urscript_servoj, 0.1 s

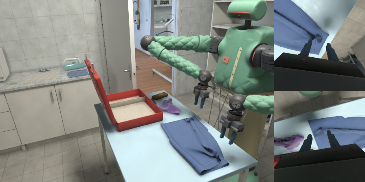R joints 97 21 -117 143 -113 74 -54, 397 11 132, 14 0 -99, 0 100 0, 50. L joints 75 83 -95 140 63 -74 66, 499 380 131, 19 1 -98, -8 100 0, 48. Torso joints 725. Base. Camera 1218 1010 808, -31 -86 -41, -93 36 -4
servoj([1.6953, 0.3599, -2.0452, 2.4904, -1.9803, 1.2971, -0.9453]) # right
rq_move(138) # right
servoj([1.3154, 1.4459, -1.6578, 2.4477, 1.0987, -1.2947, 1.1518]) # left
rq_move(143) # left
set_torso([0.725])
set_base([0.000, 0.000, 0.0000])

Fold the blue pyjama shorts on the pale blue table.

servoj([1.6935, 0.3594, -2.0469, 2.4897, -1.9831, 1.2971, -0.9445]) # right
servoj([1.3226, 1.4293, -1.6601, 2.4279, 1.1266, -1.3132, 1.2655]) # left
set_torso([0.726])
set_base([0.000, 0.000, 0.0005])
